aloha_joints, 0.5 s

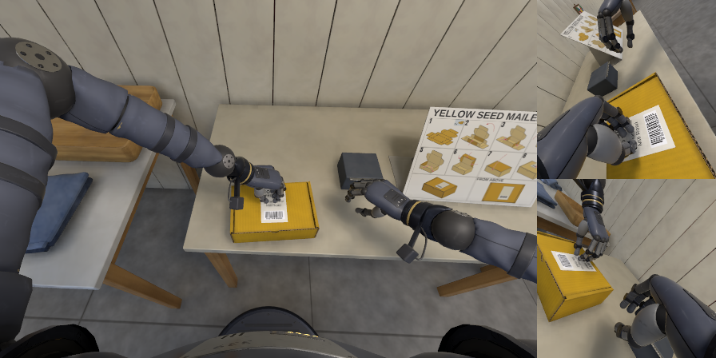R joints 6 76 -45 122 3 -8 56, 430 -231 142, 33 26 -91, 71 56 42, 23, tips 15 28 124, 21 66 125, 5 66 125, -12 66 122, -27 69 109. L joints 98 15 -142 97 -33 0 126, 469 -5 100, 1 -5 -100, -23 97 -5, 10, tips 15 -34 124, 21 -59 125, 4 -60 125, -12 -60 122, -27 -62 109. Torso joints 777. Base. Head 0 55. Camera 123 0 698, 57 0 -82, 0 -100 0
[1.708, 0.266, -2.474, 1.695, -0.568, -0.002, 2.198, 0.11, 0.015, -0.034, 0.124, 0.021, -0.059, 0.125, 0.004, -0.060, 0.125, -0.012, -0.060, 0.122, -0.027, -0.062, 0.109, 0.096, 1.335, -0.784, 2.132, 0.048, -0.141, 0.972, 0.24, 0.015, 0.028, 0.124, 0.021, 0.066, 0.125, 0.005, 0.066, 0.125, -0.012, 0.066, 0.122, -0.027, 0.069, 0.109, 0.777, 0.000, 0.000, 0.000, 0.000, 0.961]

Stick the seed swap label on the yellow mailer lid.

[1.714, 0.238, -2.520, 1.755, -0.541, -0.094, 2.197, 0.11, 0.015, -0.034, 0.125, 0.021, -0.060, 0.126, 0.004, -0.060, 0.125, -0.012, -0.060, 0.122, -0.027, -0.062, 0.109, 0.090, 1.335, -0.779, 2.133, 0.045, -0.140, 0.974, 0.24, 0.015, 0.028, 0.124, 0.021, 0.066, 0.125, 0.005, 0.066, 0.125, -0.012, 0.066, 0.121, -0.027, 0.069, 0.109, 0.778, 0.000, 0.000, 0.000, 0.001, 0.961]
